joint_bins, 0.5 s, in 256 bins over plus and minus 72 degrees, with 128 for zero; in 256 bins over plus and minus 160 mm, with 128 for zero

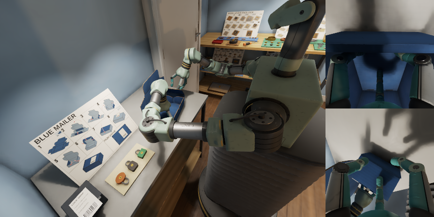R joints 54 36 -34 106 110 -121 -90, 549 -181 102, 30 37 -88, -95 6 -30, 59, tips 0 -38 147, 32 19 147, -32 19 147. L joints 77 18 -81 88 116 -114 -33, 518 47 18, 0 -2 -100, 76 64 -2, 74, tips 0 45 147, 39 -22 146, -39 -22 147. Torso joints 339. Base. Camera 94 582 677, 48 -59 -65, -84 -53 -13

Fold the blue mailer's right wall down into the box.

118 116 134 137 112 132 112 108 128 128 128 128 128 128 128 129 128 128 128 128 128 128 128 128 144 128 128 128 128 128 127 128 128 128 128 128 128 128
